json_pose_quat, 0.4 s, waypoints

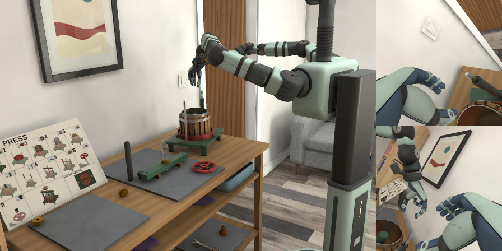R 616 43 395, -11 66 -74, 42 71 57, 60, tips 12 3 105, 17 75 105, 4 75 106, -10 76 102. L 627 230 316, 2 2 -100, -98 18 -2, 38, tips 12 -14 105, 20 -65 106, 6 -65 105, -8 -34 55. Base. Camera -749 1317 643, 77 -57 -30, -61 -79 -5
{"right": {"position": [0.616, 0.043, 0.395], "rotation": [0.128, -0.184, -0.915, -0.335], "gripper": 0.060, "thumb": [0.012, 0.003, 0.105], "index": [0.017, 0.075, 0.105], "middle": [0.004, 0.075, 0.106], "ring": [-0.010, 0.076, 0.102]}, "left": {"position": [0.627, 0.230, 0.316], "rotation": [0.016, -0.642, 0.767, 0.002], "gripper": 0.038, "thumb": [0.012, -0.014, 0.105], "index": [0.020, -0.065, 0.106], "middle": [0.006, -0.065, 0.105], "ring": [-0.008, -0.034, 0.055]}, "base": [0.000, 0.000, 0.000]}

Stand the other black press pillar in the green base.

{"right": {"position": [0.617, 0.045, 0.395]}, "left": {"position": [0.578, 0.371, 0.356], "rotation": [0.013, -0.703, 0.711, 0.004], "thumb": [0.012, -0.015, 0.104], "index": [0.019, -0.065, 0.106], "middle": [0.006, -0.065, 0.106]}}
